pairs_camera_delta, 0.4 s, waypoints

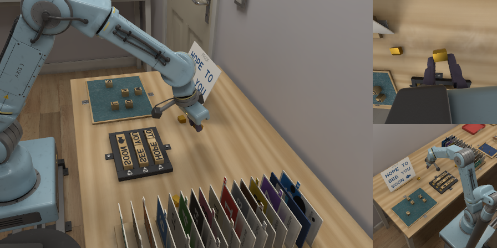R 20 -5 998, 21 70 68, 51 51 -69, 23. Camera 632, 5 -81 -58

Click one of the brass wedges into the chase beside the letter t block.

position x=-49 y=-15 z=-2 rotation rx=-19.0 ry=-34.2 rz=+0.8 grip=-8
